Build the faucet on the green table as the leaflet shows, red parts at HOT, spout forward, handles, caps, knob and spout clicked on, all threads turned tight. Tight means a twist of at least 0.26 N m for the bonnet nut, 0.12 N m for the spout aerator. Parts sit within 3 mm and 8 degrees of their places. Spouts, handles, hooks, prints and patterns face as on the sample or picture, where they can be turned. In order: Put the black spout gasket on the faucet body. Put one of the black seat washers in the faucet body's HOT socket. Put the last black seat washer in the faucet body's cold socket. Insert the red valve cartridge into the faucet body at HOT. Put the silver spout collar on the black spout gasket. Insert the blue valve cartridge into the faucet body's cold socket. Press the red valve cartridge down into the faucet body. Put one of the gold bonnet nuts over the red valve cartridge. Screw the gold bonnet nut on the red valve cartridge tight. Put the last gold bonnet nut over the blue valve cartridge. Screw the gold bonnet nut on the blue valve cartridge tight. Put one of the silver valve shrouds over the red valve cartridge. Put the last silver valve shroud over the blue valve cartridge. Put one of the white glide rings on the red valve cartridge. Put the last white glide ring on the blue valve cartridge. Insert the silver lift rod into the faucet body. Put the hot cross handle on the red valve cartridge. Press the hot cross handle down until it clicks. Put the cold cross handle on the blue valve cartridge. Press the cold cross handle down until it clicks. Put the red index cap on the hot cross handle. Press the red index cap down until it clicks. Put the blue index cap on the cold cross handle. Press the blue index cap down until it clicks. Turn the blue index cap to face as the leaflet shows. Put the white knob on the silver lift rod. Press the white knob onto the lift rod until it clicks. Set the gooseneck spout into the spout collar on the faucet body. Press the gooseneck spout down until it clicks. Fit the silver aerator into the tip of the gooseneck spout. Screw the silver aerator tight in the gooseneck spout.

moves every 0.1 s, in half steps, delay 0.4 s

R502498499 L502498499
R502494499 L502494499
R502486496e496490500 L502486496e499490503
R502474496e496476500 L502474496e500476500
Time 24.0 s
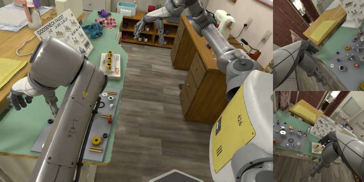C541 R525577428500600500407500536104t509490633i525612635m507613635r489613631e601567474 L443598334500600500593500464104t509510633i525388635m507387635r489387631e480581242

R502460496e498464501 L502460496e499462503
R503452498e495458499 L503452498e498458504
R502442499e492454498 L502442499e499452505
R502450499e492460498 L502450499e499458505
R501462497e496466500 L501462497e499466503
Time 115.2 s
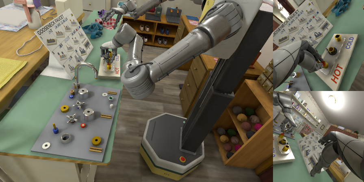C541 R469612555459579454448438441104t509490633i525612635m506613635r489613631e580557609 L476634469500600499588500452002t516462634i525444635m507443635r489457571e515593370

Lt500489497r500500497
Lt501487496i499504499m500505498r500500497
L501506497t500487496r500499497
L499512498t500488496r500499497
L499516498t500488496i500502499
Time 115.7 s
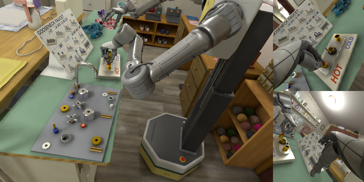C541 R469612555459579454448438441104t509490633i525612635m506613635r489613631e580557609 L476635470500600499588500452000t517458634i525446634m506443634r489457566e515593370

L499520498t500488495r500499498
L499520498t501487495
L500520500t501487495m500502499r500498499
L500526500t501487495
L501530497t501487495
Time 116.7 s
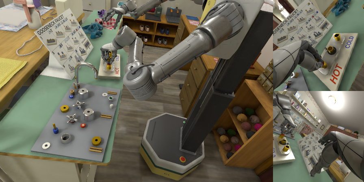C541 R469612555459579454448438441104t509490633i525612635m506613635r489613631e580557609 L476637470499600500588501452000t517459634i524450632m506446632r489454561e516594370

Lt501486495
Lt501486495
Lt501486495
Lt501486496
Lt501486496
L499500498500500500500t501486496
L499498498499500498500t501491497i501495501m500497501r500501502
L500496500t499502500i502489502m500492502r500501506
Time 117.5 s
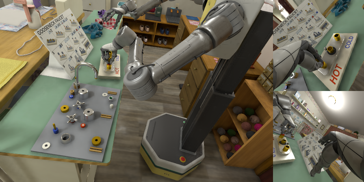C541 R469612555459579454448438441104t509490633i525612635m506613635r489613631e579557609 L476637470499600500588501452000t517459634i524451632m506446632r489453561e516595370

L502492499t499508500i501484502m501488502r500503509
L502484499t498509500i501486502m501488502r500502508
L504472495i500493501m500494501
L502460492
L503452494
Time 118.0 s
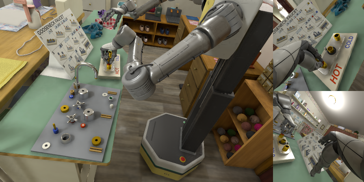C541 R468612555459579454448438441104t509490633i525612635m506613635r489613631e580557609 L476636470500600500588500452006t517461634i526439635m506438634r489455567e515594370

L502454496
L502470499t500500501
hold
Lt500499500
hold
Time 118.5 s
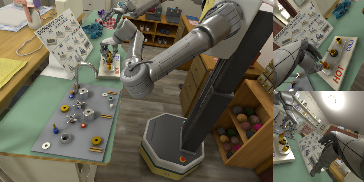C541 R469612555459579454448438441104t509490633i525612635m506613635r489613631e580556609 L477627469500600500588500452019t516467634i526432636m507432635r489457571e514591369

L503500494t500501500i500499500m500499500
L508498477500496500500t499505500i500496500m500496500
L513496455500494500500t499508500i500492500m500492500e514490464
L521500432500490500500t498510500i500490500m500490500e527488443
L527502411500488500500t498511500i500489500m500489500
L532504391500486500500t498510500i500491500m500491500
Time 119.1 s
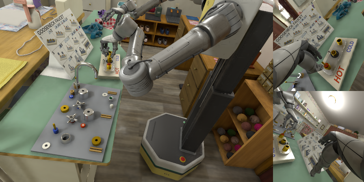C541 R469612555459579454448438441104t509490633i525612635m506613635r489613631e580556609 L477625468500600500588500453022t515468634i526430636m507430635r489457571e513589368

L535504378500484500500
L537506372500482500500
L532506373499482498500e581444400
L523506371499480498500e580428407
L514506372499480498500e582418418
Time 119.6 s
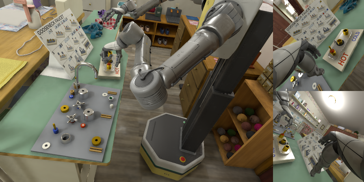C541 R469612555459579454448438441104t509490633i525612635m506613635r489613631e580556609 L483625446499600500592501462050t513483634i526416636m507416635r489457571e522586352

L499508371500480500500e577414434
L483510371498480501500e565410448
L467514376497480499500e545420467
L452514382500480500500e528432481
L439514387500480500500e517456490
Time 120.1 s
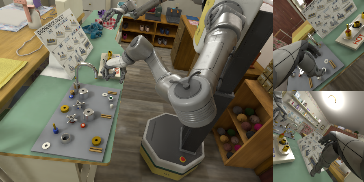C541 R469612555459579454448438441104t509490633i525612635m506613635r489613631e580556609 L488627408500600501598500481053t513484634i526415636m507415635r489457571e550565321

L431512392498480501500e505482497
L422512397498482501500e490498503
L418514402498482501500
L416512407499482503500
L421514412499484503500
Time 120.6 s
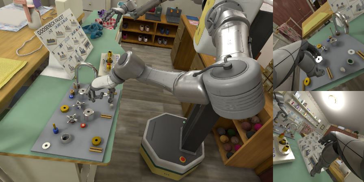C541 R469612555459579454448438441104t509490633i525612635m506613635r489613631e580556609 L474631376501600501600499499053t513484634i526415636m507415635r489457571e558548316

L434514425498486501500
L447514441498488501500
L468520465498492501500
L486526487
L498518501
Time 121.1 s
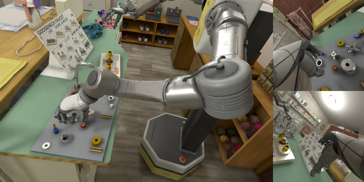C541 R469612555459579454448438441104t509490633i525612635m506613635r489613631e580557609 L452635351501600501599499514053t513484634i526415636m507415635r489457571e553552318

hold
hold
hold
hold
hold
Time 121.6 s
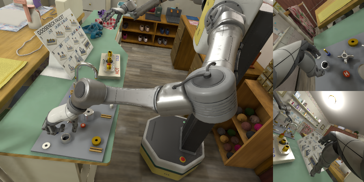C541 R469612555459579454448438441104t509490633i525612635m506613635r489613631e580557609 L448640346501600501598499518053t513484634i526415636m507415635r489457571e551557320

hold
L502496503
hold
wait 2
L502516499
L498536497
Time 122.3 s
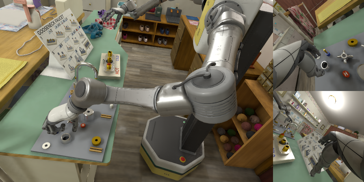C541 R469612555459579454448438441104t509490633i525612635m506613635r489613631e580557609 L448640347500600500598500518053t513484634i526415636m507415635r489457571e551558320

L499550498
L501550497
L502540499
L503526501
L503512501
hold
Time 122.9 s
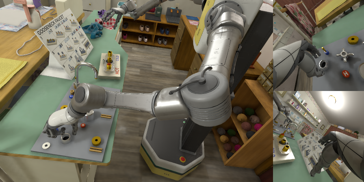C541 R469612555459579454448438441104t509490633i525612635m506613635r489613631e580557609 L447647346500600500598500517053t513484634i526415636m507415635r489456571e550563321

L503498501
hold
Lt501496500i500502500m500502500
Lt501493500i500505500m500505500
Li500506500m500505500
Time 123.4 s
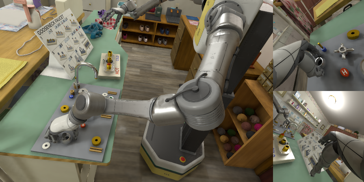C541 R469612555459579454448438441104t509490633i525612635m506613635r489613631e580557609 L447654346500600500598500518053t513484634i526415636m507415635r489456571e550569322

Lt501495500i500506500m500505500
Lt501495500i500506500m500505500
Li500506500m500505500
Lt500500499i500503500m500505500
Li499501500m500505500
Lt500497500i499503500m500500499
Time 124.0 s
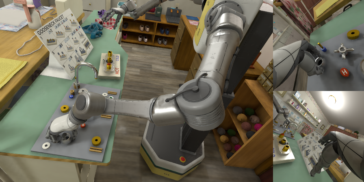C541 R469612555459579454448438441104t509490633i525612635m506613635r489613631e580557609 L447654346500600500598500518039t514477634i526422636m507421635r489457571e550569322

Lt501492499i499504499m500500499r500500499
Lt501489499i500505499m500502499r500500497
Lt501490498
L503498501t501491498i499506498r500500497
Lt501491498m500503499r500500497
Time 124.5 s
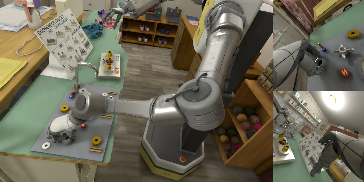C541 R469612555459579454448438441104t509490633i525612635m506613635r489613631e580557609 L447653346500600500598500518035t514476634i526425636m507425635r489456571e550569322

Lt501491498r500500497
hold
Lt501491498r500499497
L503494501t501490498i499506499
L503474501t501490498m500504499r500499497e494478497
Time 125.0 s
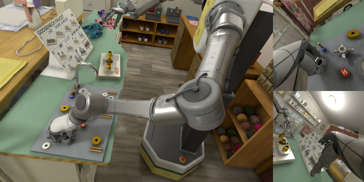C541 R469612555459579454448438441104t509490633i525612635m506613635r489613631e580557609 L447653346500600500598500518033t514475634i526425635m507425635r489456565e550569322

L505448504t500490498i499507499
L514424517t500489498r500499498
L528414537500504500500t500489498
L552432569500518500500t501488498r500498499
L572458597500532500500t501488498
L582474610500536500500t500488498i499508498m500505499
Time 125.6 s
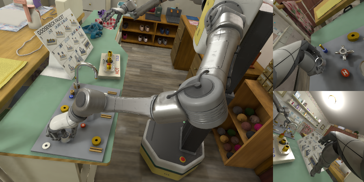C541 R469612555459579454448438441104t509490633i525612635m506613635r489613631e580557609 L447649346500600500598500518033t514475634i526425636m506426635r489455562e550564321

L586478612502534499500t500489498
L585478615502534499500t500489497e502488499
L583478616501534497500t500488497e495500503
L575480618501534497500t500488497e485516506
L567482623502534499500t500488498i499507499e473536513
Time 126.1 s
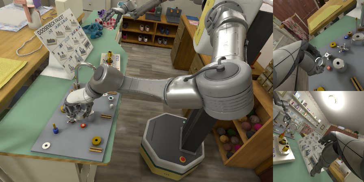C541 R469612555459579454448438441104t509490633i525612635m506613635r489613631e580557609 L461634366499600499600501499033t514475634i526425636m507426635r489453560e555551317

L555482630502534499500t500488498
L541480634502536499500t500488498
L526484637502536499500t500488497i499507498
L514484640502536499500t500488497
L500484639502536499500t500488497
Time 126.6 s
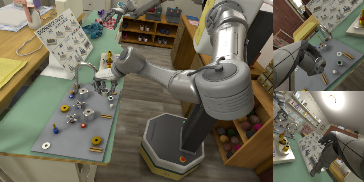C541 R469612555459579454448438441104t509490633i525612635m506613635r489613631e580557609 L482629397499600499595500469033t514475634i526426636m506426635r489453560e554553318

L487484637502534499500t500488498e400546595
L475486637500534500500t500488498
L470488635500532500500t500488498
L466488633502532499500t500488497
L466488633503532501500t500488497
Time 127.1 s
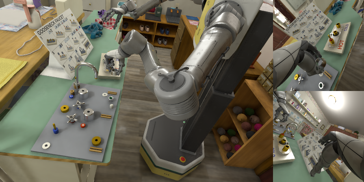C541 R469612555459579454448438441104t509490633i525612635m506613635r489613631e580557609 L487625434500600500580500439033t514475634i526426636m506426635r489453560e534572333

L466496628503532501500t500488497
L469510615503530501500t500488498
L480542577503518501500t500488498
L491568536503506501500t500488498
L497564506t500488497
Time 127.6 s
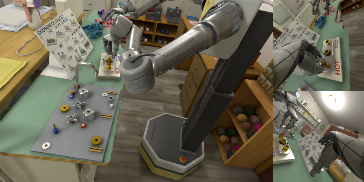C541 R469612555459579454448438441104t509490633i525612635m506613635r489613631e580556609 L479622471501600499557499418033t514475634i526426636m506426635r489453560e510578363

L499548494t500488497e513526502
L500526493t500488497e506512499
Lt500488498
Lt500488498
Lt500488498
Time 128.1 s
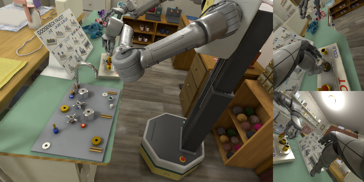C541 R469612555459579454448438441104t509490633i525612635m506613635r489613631e580556609 L474634489501600499544499410033t514475634i526426636m506426635r489453560e506585380

Lt500488498
Lt500488497m500505498
Lt500488497
Lt500488497
L502498496t500488497
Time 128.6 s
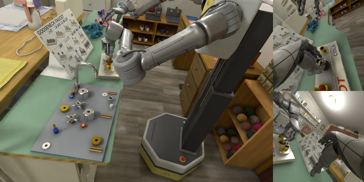C541 R469612555459579454448438441104t509490633i525612635m506613635r489613631e580557609 L474637489500600500544500410033t514475634i526426636m506426635r489453560e506585380

L501498495t500488498
Lt500488498
Lt500488498
Lt500488497
Lt500488497
L502500499t500488497
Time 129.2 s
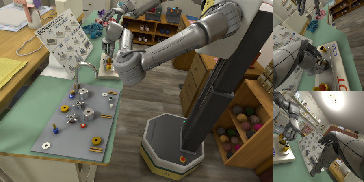C541 R469612555459579454448438441104t509490633i525612635m506613635r489613631e580557609 L474637489500600500544500410033t514475634i526426635m506426635r489453560e506585380

L501504502t500488498
L502506503t500488498
L503506501t500488498
L502504499t500488497
L501504497t500488497
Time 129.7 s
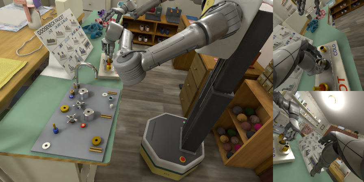C541 R469612555459579454448438441104t509490633i525612635m506613635r489613631e580557609 L474637489500600500544500410033t514475634i526426635m506426635r489453560e506585380

L502504496t500488497
L503504498t500488498
L503508498t500489498
L501498497t500489498
Lt500488498
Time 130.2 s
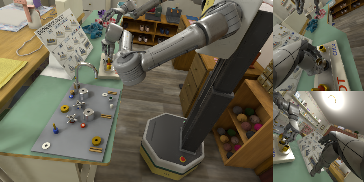C541 R469612555459579454448438441104t509490633i525612635m506613635r489613631e580557609 L474639489500600500544500410033t514475634i526426635m506426635r489453560e506587381

Lt500488498
L503498498t500488498
Lt500488498
Lt500488498
L502494499t500488497
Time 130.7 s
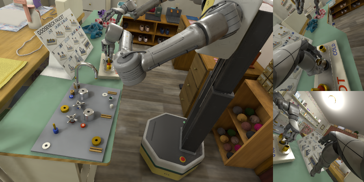C541 R469612555459579454448438441104t509490633i525612635m506613635r489613631e580557609 L474639489500600500544499410033t514475634i526426635m506426635r489453560e506587381

L502488499t500488497
L503484498t500488497
L502490496t500488498
Lt500488498
Lt500488498
